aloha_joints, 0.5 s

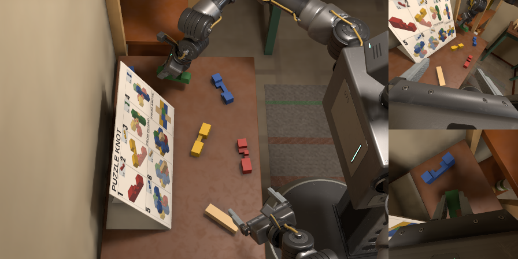R joints 89 54 -92 105 -78 -30 -19, 589 -421 888, 46 -20 -87, -40 -92 0, 27. L joints 71 63 -51 143 -51 2 -76, 416 149 1063, 30 -81 -51, -93 -36 1, 110. Torso joints 680. Base. Camera 657 687 2440, -8 -49 -87, -99 14 1
[1.248, 1.104, -0.898, 2.498, -0.887, 0.026, -1.327, 1.00, 1.546, 0.948, -1.605, 1.827, -1.359, -0.525, -0.330, 0.24, 0.680, 0.000, 0.000, 0.000]

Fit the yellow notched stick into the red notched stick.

[1.265, 1.109, -0.913, 2.498, -0.879, 0.030, -1.323, 1.00, 1.837, 0.663, -1.994, 2.100, -1.338, -0.396, 0.218, 0.00, 0.677, 0.000, 0.000, 0.000]
